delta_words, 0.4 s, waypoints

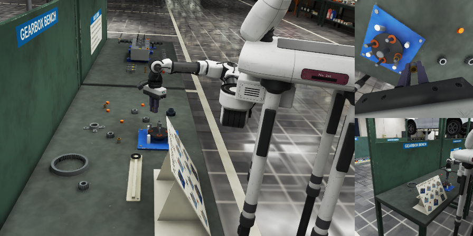R -67 662 1567, 0 100 0, -75 0 66, 16. Base. Camera 786, 3 41 91, 100 -7 0

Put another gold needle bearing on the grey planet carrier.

R left 8 down 7 near 87 tipaway 0 close 5 B500500500
